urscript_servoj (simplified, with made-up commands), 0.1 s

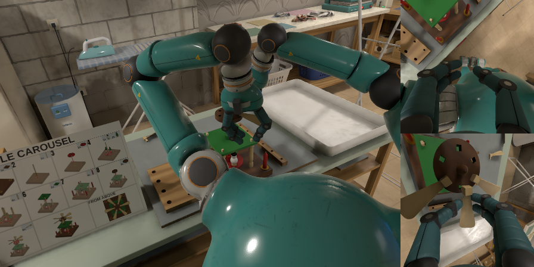R joints 145 16 -62 69 -87 86 -143, 449 248 275, 25 36 -90, 55 71 44, 15, tips 0 -16 146, 12 14 147, -12 16 147. L joints 155 84 -45 137 -30 102 18, 212 170 302, 19 -10 -98, 6 -99 12, 21, tips 0 19 145, 12 -18 146, -12 -19 147. Torso joints 346. Base. Camera -310 34 671, 74 38 -55, 40 -91 -8
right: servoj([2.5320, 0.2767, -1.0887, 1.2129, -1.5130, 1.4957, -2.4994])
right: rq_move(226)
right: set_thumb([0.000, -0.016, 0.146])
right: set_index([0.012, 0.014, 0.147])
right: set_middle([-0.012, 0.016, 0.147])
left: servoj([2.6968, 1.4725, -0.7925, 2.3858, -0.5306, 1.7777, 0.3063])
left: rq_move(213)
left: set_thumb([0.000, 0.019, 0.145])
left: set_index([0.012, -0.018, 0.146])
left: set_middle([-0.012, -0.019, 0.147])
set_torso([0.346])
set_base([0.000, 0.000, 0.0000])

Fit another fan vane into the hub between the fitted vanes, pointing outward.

right: servoj([2.5249, 0.2842, -1.0980, 1.2426, -1.5287, 1.4847, -2.4799])
right: rq_move(255)
right: set_thumb([0.000, -0.009, 0.143])
right: set_index([0.012, 0.010, 0.146])
right: set_middle([-0.012, 0.010, 0.145])
left: set_middle([-0.012, -0.019, 0.146])
set_base([0.000, 0.000, 0.0002])
